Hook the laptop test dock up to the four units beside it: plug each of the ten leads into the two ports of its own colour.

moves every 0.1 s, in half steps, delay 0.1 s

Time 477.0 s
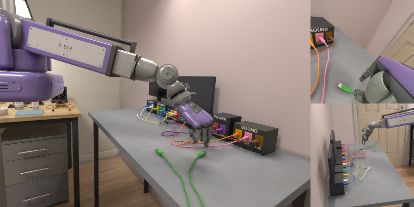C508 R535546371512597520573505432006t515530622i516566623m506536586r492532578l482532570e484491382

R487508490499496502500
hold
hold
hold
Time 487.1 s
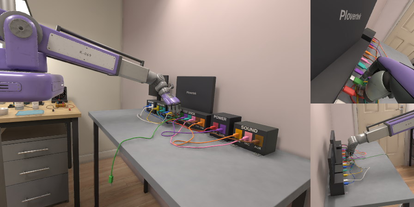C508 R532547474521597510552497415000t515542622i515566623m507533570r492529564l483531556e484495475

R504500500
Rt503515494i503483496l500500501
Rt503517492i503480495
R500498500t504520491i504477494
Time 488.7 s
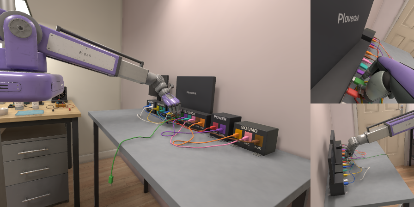C508 R533548476528595514550499413000t513543621i515566623m507533570r492529564l483531556e483496475

R513500510500502500500
R513500510500502500500
R510500506
hold
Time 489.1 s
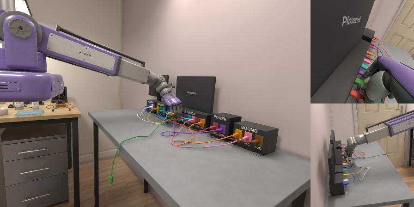C508 R535548477528595513548498412000t512544621i515566623m507533570r492529564l483531556e485496477

hold
R503500502t507526486i505468489
R497500498t507522489i505472492
R493500496t506519491i504476493
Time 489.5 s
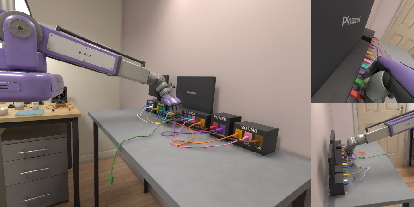C508 R534548476528595513548498412000t512544621i516566623m507533570r492529564l483531556e485496477

R492500495t504517492i501478494
Rt502516492i498480494
Rt501516493i500482495
Rt501515494i501483496
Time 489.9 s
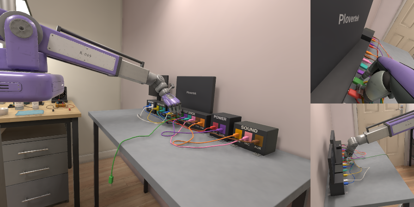C508 R534548476528595514548498413000t515542621i516565623m507533570r492529564l483531556e484496476

hold
Rt502514494i502484496
Rt502512495i502485497m500500501r499500500l501500502
Rt501503498i501491499m500501507r499501504l501499505
R498498499t500492500i500498500m499502512r499501507l500500509
Rt500488500i499500500r499502511l499502512
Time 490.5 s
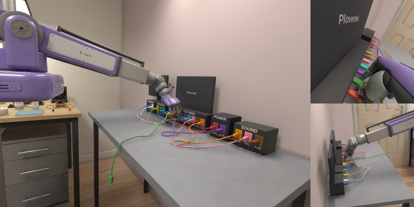C508 R534548476528595514549498413000t515541622i516565623m507533573r492529566l483530559e484496476

Rt500487500m500501506
R497496501t500486501i499500500m500502507r500501506l500502506
R491484499t500485502m500501503
R479462492t499485503m500502504
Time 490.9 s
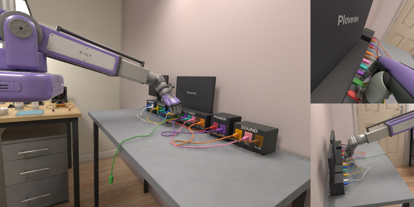C508 R534547476528595514548498413000t516536619i515566623m506535584r491531577l481532569e484496476

R466452472500492500500t499486503m500501502l501500501
R458456443499476502500t499492502
R462466425497462505500t500501500i500499500
R480478422496454507500t500509498i501494499m500500499r500500499
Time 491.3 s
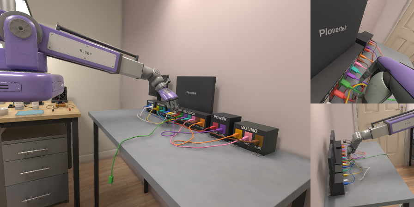C508 R527539469526595516558499418015t515521623i515566623m506536587r492531578l482532570e477489469

R500488429496450507500t500505499i500499500m500500501r499500500
R512492432494448506500t500506500m500500501
R515492434492448505500t500503500i500498500m500499500r500500499
R515490434493448503500t501508498i502491498m500498496r500499496l501500497
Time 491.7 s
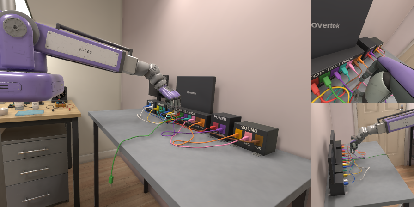C508 R526537455514597520582499443007t515528622i515564623m506536587r491531578l482532570e473485448

R515492434493448503500t500501500i500501500m500500499r501500500l500501501
R515494434493448503500m500501501r500500501
R511496436494448501500
R510496435494446501500
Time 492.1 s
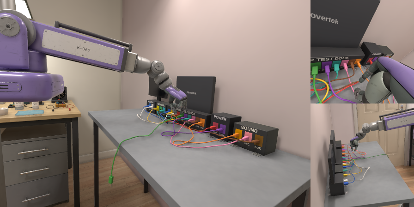C508 R529536442505598519597500476004t515531621i516564622m506536586r492531578l482533570e475483430

R505498435494446499500
R501500434494446499500
R497500437496448500500
R494500437496448500500
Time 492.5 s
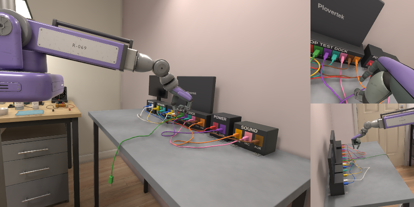C508 R530536429498599516599500513005t515531622i516565622m506536587r491531579l481533571e479483412

R490502440497446498500
R488504440498446499500
R485504441498446499500
R487502442497446498500
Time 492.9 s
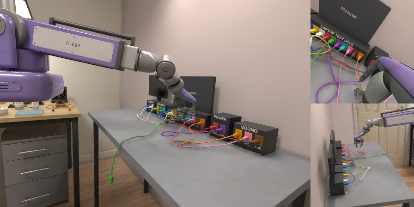C508 R528537417494599513588499548005t515530622i516565622m506536587r491531579l481533571e483483396

R487502445497446498500
R490502444497446498500
R493502444498446499500
R496504443498446499500
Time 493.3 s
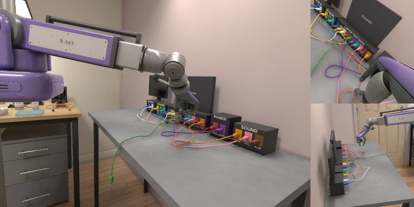C508 R525537406492599508564499577005t515530622i516565622m506536587r491531579l481533571e489484383

R497504444497448498500
R497504444497448498500
R497504444498448499500
R497504444498446499500
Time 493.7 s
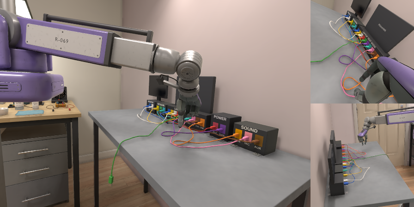C508 R525538394492600504532499595005t515530622i516565622m506536587r491531579l481533571e498484371

R499504445497446498500
R498506447498448496500
R495510447499448497500
R492514448499448497500
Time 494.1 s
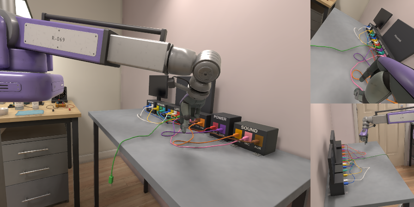C508 R524539383494600500496499600005t515530622i516565622m506536587r491531579l481533571e507485362

R491516450499448497500
R490518451500448496500
R489522453501448494500
R489522460501454494500
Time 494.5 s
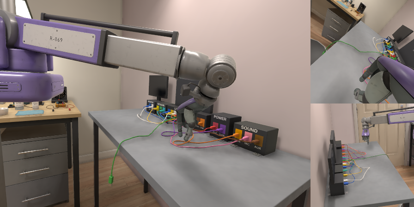C508 R523543373497600500460499592005t515530622i516565622m506536587r491531579l481533571e514488356

R490520468500462496500
R493514474499472497500
R494508482498482499500
hold
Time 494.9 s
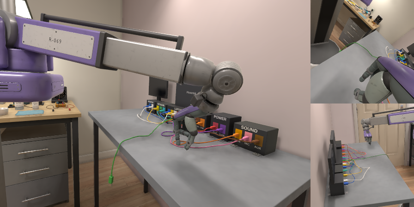C508 R521547366500600500439500579005t515530622i516565622m506536587r491531579l481533571e517492354

R498500499500498500500
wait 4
R499498502
hold
hold
hold
B498503500
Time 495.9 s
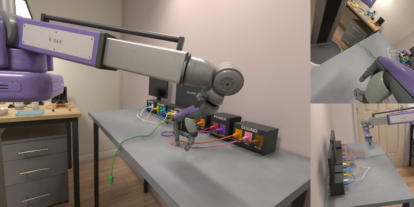C508 R521547366500600500437500578005t515530622i516565622m506536587r491531579l481533571e517492354

B493510500
B487520500
B480531499
B475540499
